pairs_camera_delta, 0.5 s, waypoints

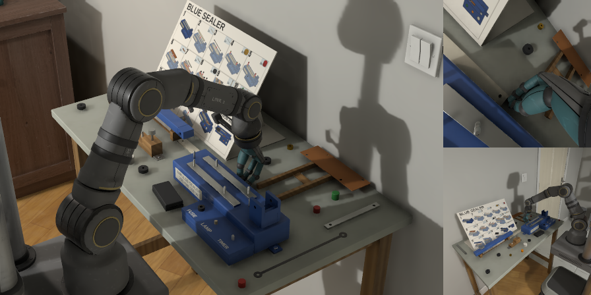R 46 81 1729, -39 88 25, 74 14 66, 0, tips 12 37 104, 19 44 105, 3 42 105. Base. Camera 1018, 0 -84 -54

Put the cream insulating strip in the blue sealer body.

position x=-38 y=-87 z=+1 rotation rx=+7.9 ry=+8.5 rz=-12.7 thumb thumb_x=+1 thumb_y=+3 thumb_z=-1 index index_x=-1 index_y=-1 index_z=+0 middle middle_x=+0 middle_y=+0 middle_z=+0 | base forward=+0 left=+0 turn_left=+0.0
